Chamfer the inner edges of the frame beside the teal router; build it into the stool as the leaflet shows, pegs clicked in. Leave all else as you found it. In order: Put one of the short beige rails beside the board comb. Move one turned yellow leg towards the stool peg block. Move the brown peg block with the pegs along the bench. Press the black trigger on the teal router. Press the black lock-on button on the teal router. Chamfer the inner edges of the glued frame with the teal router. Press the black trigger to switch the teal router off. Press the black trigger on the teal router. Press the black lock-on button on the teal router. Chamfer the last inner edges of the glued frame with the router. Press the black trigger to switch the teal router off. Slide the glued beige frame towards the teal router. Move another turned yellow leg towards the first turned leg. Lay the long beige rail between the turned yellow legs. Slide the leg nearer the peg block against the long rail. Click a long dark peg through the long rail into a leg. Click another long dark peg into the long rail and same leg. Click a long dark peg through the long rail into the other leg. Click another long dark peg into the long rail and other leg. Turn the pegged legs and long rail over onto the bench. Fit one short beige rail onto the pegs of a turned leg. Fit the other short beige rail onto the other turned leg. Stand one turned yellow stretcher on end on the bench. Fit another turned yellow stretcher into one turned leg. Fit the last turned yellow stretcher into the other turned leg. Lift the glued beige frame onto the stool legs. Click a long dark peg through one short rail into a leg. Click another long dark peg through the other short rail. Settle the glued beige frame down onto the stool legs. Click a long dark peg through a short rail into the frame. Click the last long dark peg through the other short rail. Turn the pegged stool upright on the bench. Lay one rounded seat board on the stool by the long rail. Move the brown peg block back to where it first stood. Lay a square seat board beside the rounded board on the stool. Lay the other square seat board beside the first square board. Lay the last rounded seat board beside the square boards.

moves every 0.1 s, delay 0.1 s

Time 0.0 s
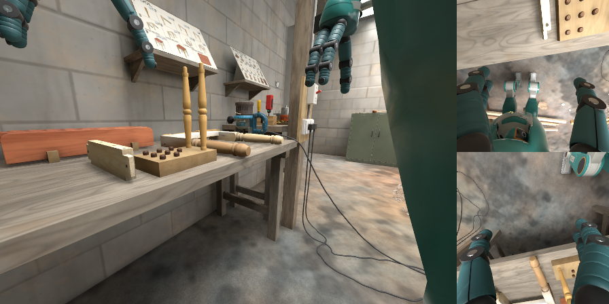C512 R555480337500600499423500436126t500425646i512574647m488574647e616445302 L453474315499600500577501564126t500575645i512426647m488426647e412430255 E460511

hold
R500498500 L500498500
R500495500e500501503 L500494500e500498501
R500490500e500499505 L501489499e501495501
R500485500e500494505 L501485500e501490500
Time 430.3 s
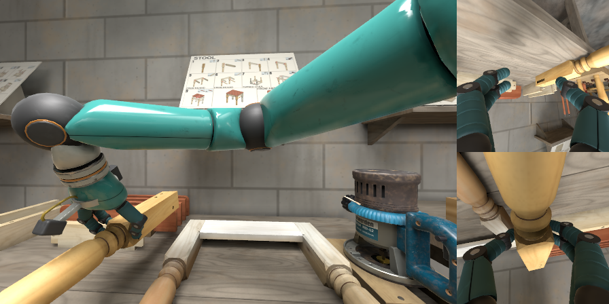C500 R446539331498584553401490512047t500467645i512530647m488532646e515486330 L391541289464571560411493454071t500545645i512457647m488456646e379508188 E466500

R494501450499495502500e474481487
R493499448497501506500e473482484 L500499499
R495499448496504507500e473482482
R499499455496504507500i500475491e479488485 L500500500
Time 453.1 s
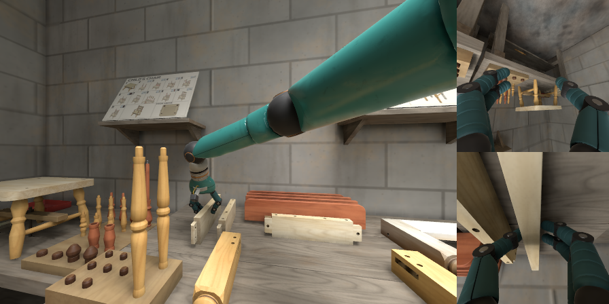C500 R481552403508591541402500518024t500480645i512520646m488521646e534479335 L393539289465576555412493454071t500545645i512457647m488456646e376505194 E468500

Ri500496500m500496500
Ri500496500m500496500
Ri500496500m500496500
Ri500498500m500496500
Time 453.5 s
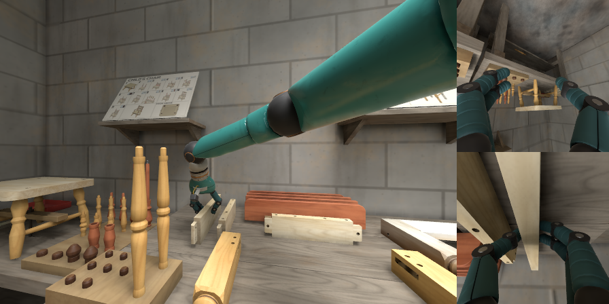C500 R481552403508591541402500518021t500478645i512516647m488516646e534479335 L393539289465576555412493454071t500545645i512457647m488456646e376505194 E468500

Ri500501500m500496500
Rt500505499i500496499m500497499
Rt500517494i500487495m500489496
Rt500527488i500479491m500481491
Rt500529485i500477489m500478489
Ri500476489m500477489
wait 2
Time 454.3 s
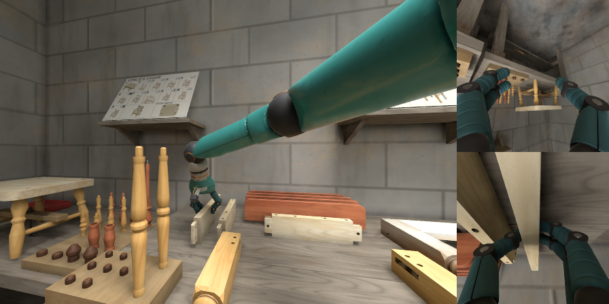C500 R481552403508591541402500518016t500481645i512514646m488514646e534479335 L393539289465576555412493454071t500545645i512457647m488456646e376505194 E468500

R500493500
R500487500
R500480500e501486502
R500476500
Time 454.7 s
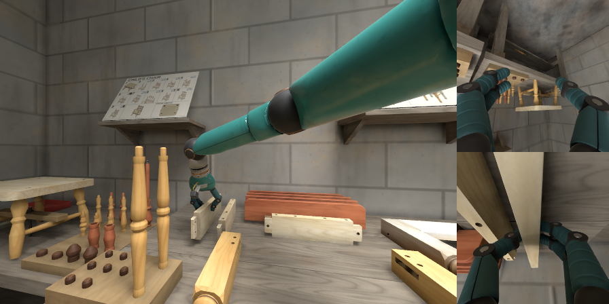C500 R481549403508591541402500518016t500481645i512514646m488514646e534478335 L393539289465576555412493454071t500545645i512457647m488456646e376505193 E468500

R500475500
R500477500
R500480500
R500485500
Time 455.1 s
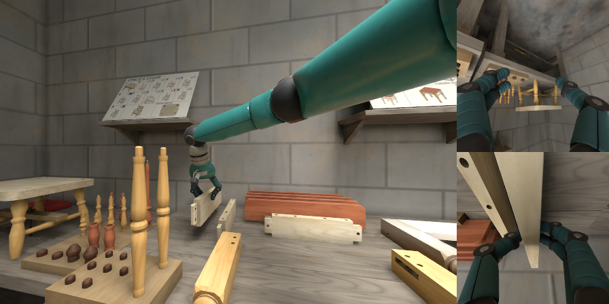C500 R481539403507591541402500518016t500481645i512514646m488514646e536472336 L393539289465576555412493454071t500545645i512457647m488456646e376505193 E468500

R500492500
hold
hold
R497494497500494497500 L506493501499504498500t500504500i500496500m500496500
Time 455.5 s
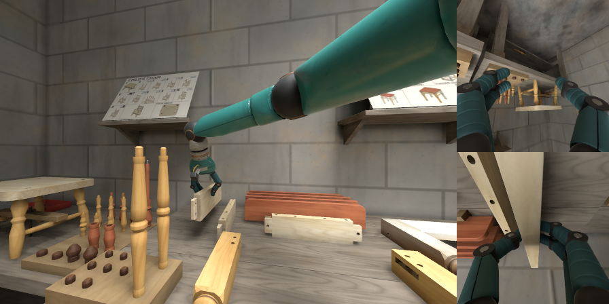C500 R481536403508591541402500518016t500481645i512514646m488514646e536470336 L393539289465576555412493454071t500545645i512457647m488456646e376505193 E468500

R494487494499487495500 L512486502497509496500t500512500i500487500m500487500
R491481492498481493500 L516481502496513495500t500515500i500484500m500484500
R491479490498477491500 L519478502496516494500
R490477488498475491500 L520475500497517494500t500506500
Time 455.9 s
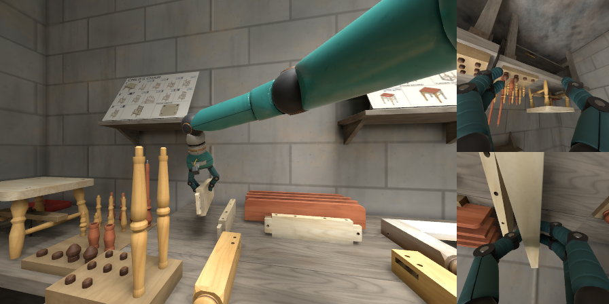C500 R478530401506591541401509495016t500481645i512514646m488514646e536467336 L399532290478580556405496468096t500557645i512444647m488444647e375501194 E468500

R492477487497476491500e502484499 L520476497497517494500
R493477485497476491500e502483499 L519476495497518493500
R495478484498476491500e506484499 L518475493498518493500
R496477483498475492500 L518475491499518493500
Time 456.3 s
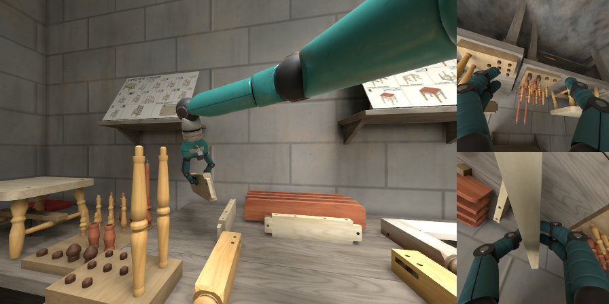C500 R475520394503592540412521458016t500481645i512514646m488514646e538461335 L408522288500583555400505494103t500561645i512440647m488440647e373493194 E468500

R497479481497475491500 L517477489499517493500
R499478480497476491500 L515476487499517493500
R502479478497476491500 L514476485499517492500
R505480476497476492500 L513476482500517491500
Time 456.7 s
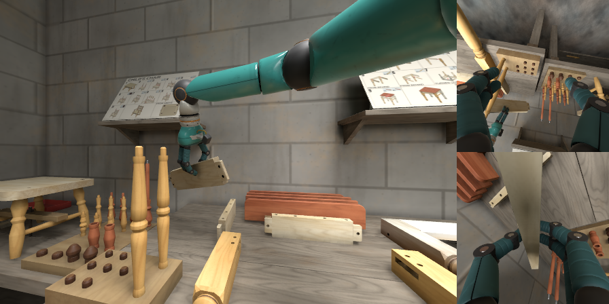C500 R474511386501593538437530428016t500481644i512514646m488514646e542455335 L416511283523583551403515520104t500561645i512440647m488440647e372487191 E468500

R507481474497476492500 L511477481500516491500
R508484477498481493500 L508481483500513493500
R507489482498486495500 L505486487500510495500
R504494490498493497500 L502493493500505497500
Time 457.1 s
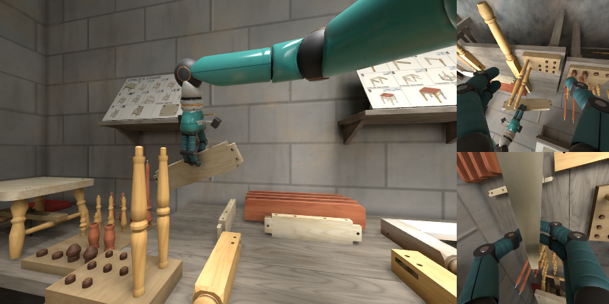C500 R477503375499594535468533411016t500481644i512514646m488514646e549450334 L421501275543579544412525540104t500561645i512440647m488440647e372485186 E468500

R501497497499498499500e500496499
Re500497499
hold
hold
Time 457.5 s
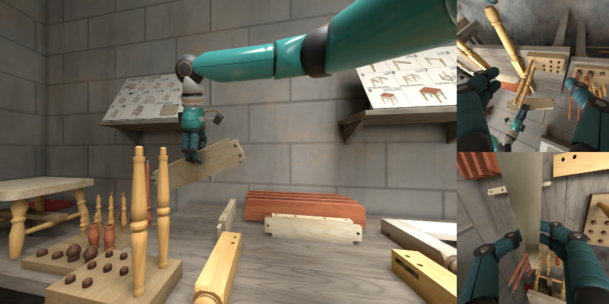C500 R478502373499594534472532409016t500481644i512514646m488514646e550448334 L421500274545578542414527543104t500561645i512440647m488440647e372485185 E468500

B498498494
B496495484
B493491473
B490487463
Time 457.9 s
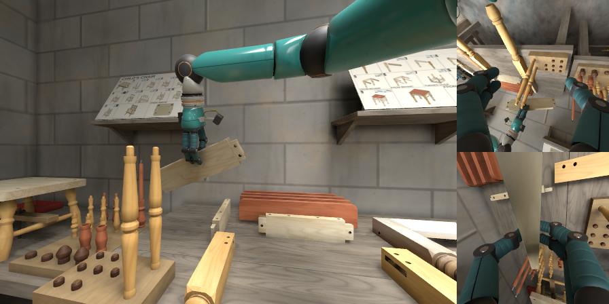C500 R478502373499594534472532409016t500481644i512514646m488514646e549448334 L421500274545578542414527543104t500561645i512440647m488440647e372485184 E468500

B488484452
B486482444
Rt500527487m500476488 B484479437
B482478431
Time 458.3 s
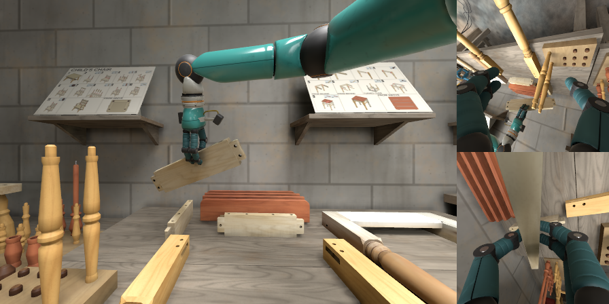C500 R478503374499594534472532409016t500481645i512514646m488514646e546448335 L421500274545578542414527543104t500561645i512440647m488440647e371485182 E468500

B480477426
B480476425
B480475424
B480476424
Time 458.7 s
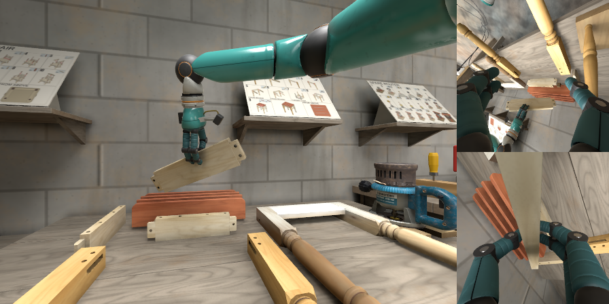C500 R478502374499594534472532409016t500481645i512514646m488514646e545448335 L421500274545578542414527543104t500561645i512440647m488440647e371485181 E468500

B480477426
B481477430
B483479435
B486482443
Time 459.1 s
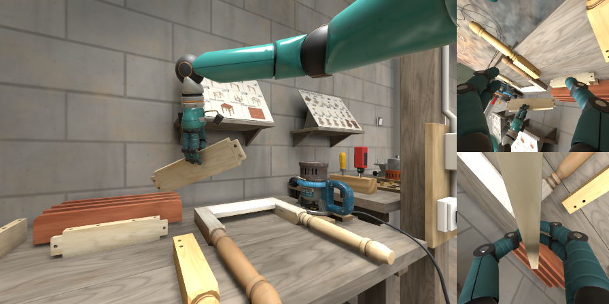C500 R478502374499594534472532409016t500481645i512514646m488514646e546448335 L421500274545579542414527543104t500561645i512440647m488440647e370485182 E468500

B488484450
B490487460
B492490470
B495494481
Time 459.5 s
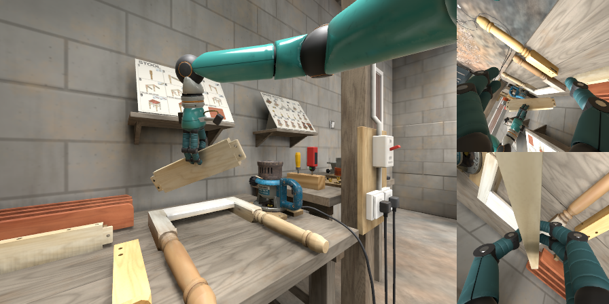C500 R478503374499594533472532409016t500481645i512514646m488514646e548448334 L421500274545579542414527543104t500561645i512440647m488440647e371485184 E468500

hold
hold
hold
hold
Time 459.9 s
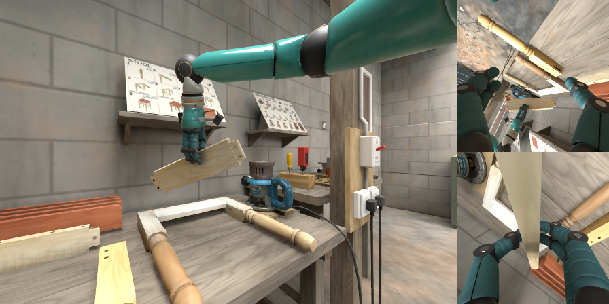C500 R478503373499594533472532409016t500481645i512514646m488514646e551448334 L421500274545578542414527543104t500561645i512440647m488440647e372485185 E468500

hold
hold
hold
R493502491499493500500 L497501498498499499500
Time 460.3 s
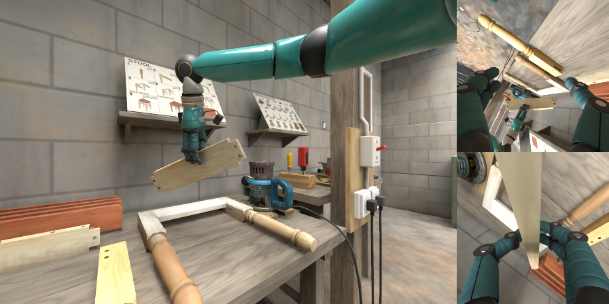C500 R478502374499594534472532409016t500481645i512514646m488514646e550448334 L421500274545578542414527543104t500561645i512440647m488440647e372485185 E468500

R486505481498485500500 L495502496496499498500
R480507472497479500500 L493503495495498497500
R477507466497474501500 L492503494494498495500
R477508463497472502500 L493503494494498494500
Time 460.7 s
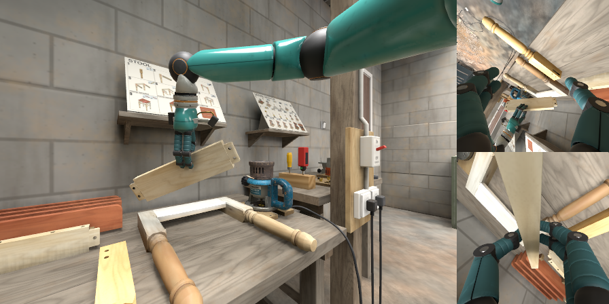C500 R471505364491595529495529404016t500481645i512514646m488514646e550450334 L419501272547579539414533539104t500561645i512440647m488440647e372485184 E468500

R477509461497472502500e499504501 L493503495494498494500
R478509461497473502500e497504501 L493503496494497494500
R480507461497473503500e498504501 L494503496495497494500
R481507459498473505500e498505501 L495503497495498493500
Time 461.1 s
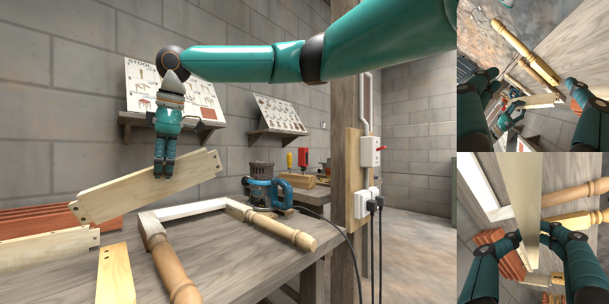C500 R460509347477595520535527410016t500481645i512514646m488514646e549452335 L416503270553578534416544532104t500561645i512440647m488440647e372486183 E468500

R481508457499473506500 L495502497496498493500
R482506458499473507500 L495501497496498493500
R482505457499473508500 L495501498496498492500
R483506457499474509500 L495502499497498492500
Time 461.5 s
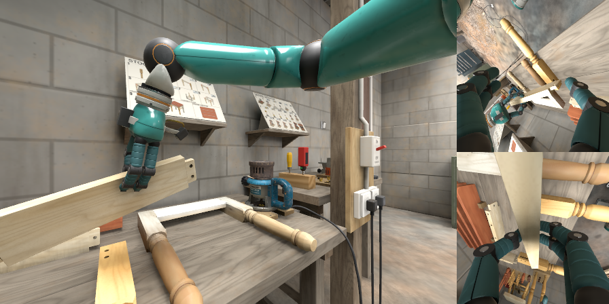C500 R452512327463593506566531431016t500481645i512514646m488514646e547455335 L414503269561573530421555526104t500561645i512440647m488440647e372487182 E468500

R483505457499474511500 L495501499498498493500
R483503455500475513500e498513502 L496501498498498492500
R483502456500477515500e496512501 L496502499497498492500
R481500457499478517500 L496502499497498492500
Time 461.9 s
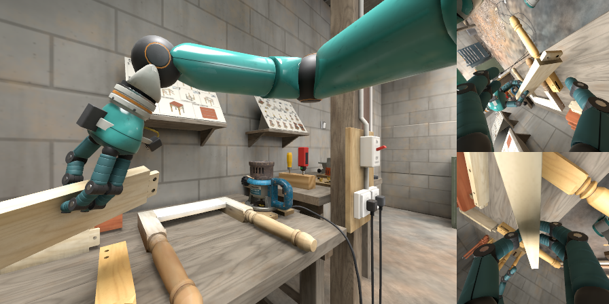C500 R444514307447584490580545461016t500481645i512514646m488514646e546461336 L412504268569566530427565521104t500561645i512440647m488440647e373490181 E468500

R481498460498480518500 L496502499498498492500
R484497468498485517500 L497501500499498493500
R488497478498490514500 L498500500499498495500
R493498489498495508500 L499500500
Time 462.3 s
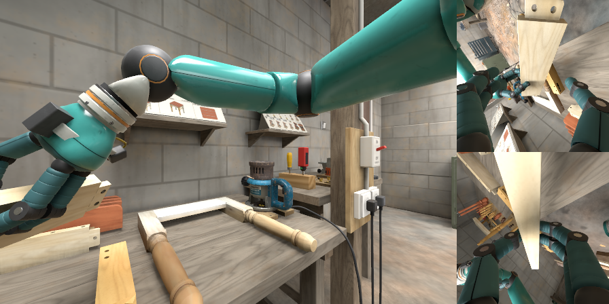C500 R436513292433569474574565480016t500481645i512514646m488514646e544469337 L411505268575559530435574517104t500561645i512440647m488440647e374493180 E468500

R498499496
hold
hold
E502500
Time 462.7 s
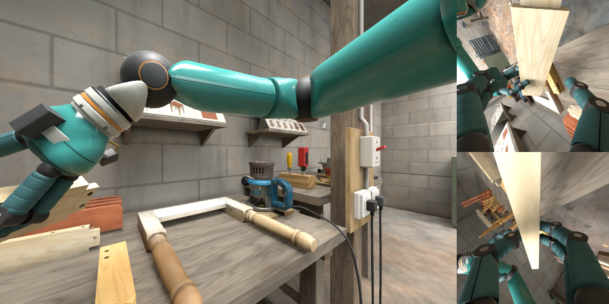C500 R435512290430566471571568482016t500481645i512514646m488514646e543471337 L410505268575559530435574516104t500561645i512440647m488440647e374493180 E468500

E518500
E546500
E580500
E609500
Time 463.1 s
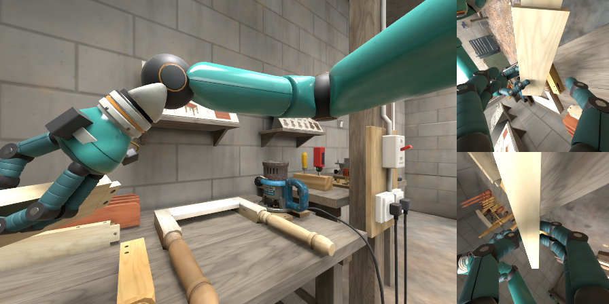C500 R442512297428566479569567473016t500481645i512514646m488514646e556471331 L416505278578559522438574524104t500561645i512440647m488440647e369493194 E475500

E626500
E630500
E619500
E593500
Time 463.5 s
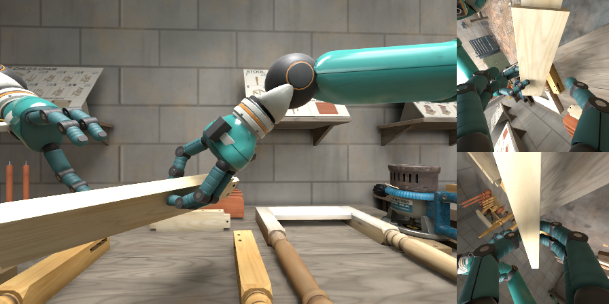C500 R487512317427566519545567442016t500481645i512514646m488514646e602471289 L455505315578559479459574552104t500561645i512440647m488440647e372493267 E506500

E557500
hold
Rt500526487m500475487
hold
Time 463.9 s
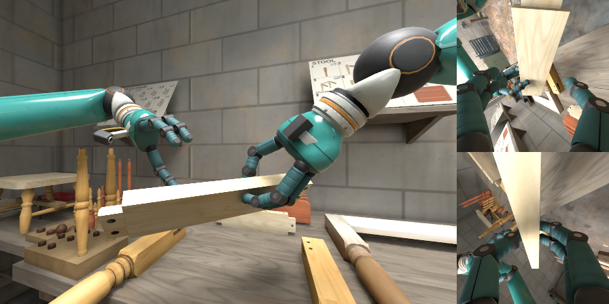C500 R511512318434566537529567432016t500481645i512514646m488514646e615471261 L479505324570559459473574561104t500561645i512440647m488440647e387493298 E520500

hold
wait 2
L505505497
L511511493499500499500
L515516490
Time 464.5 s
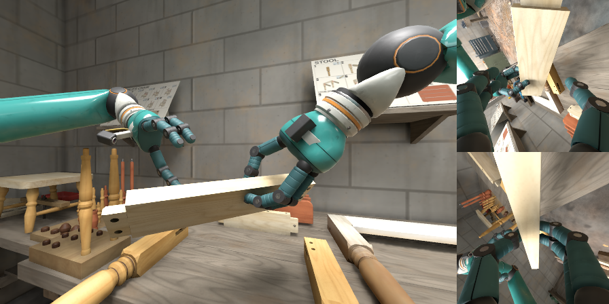C500 R511512318435566537529567432016t500481645i512514646m488514646e615471260 L480505324570559459474574561104t500561645i512440647m488440647e387494299 E521500

L517518489
L515515490499499500500e504508501
L512511493e502504501
L511509494
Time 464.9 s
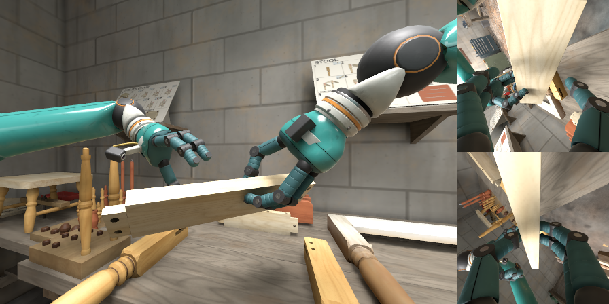C500 R511512318435566537529567432016t500481645i512514646m488514646e615471260 L487512319570557458474576560104t500561645i512440647m488440647e389499299 E521500

L511508494
L508507495
L506505496
L503503498
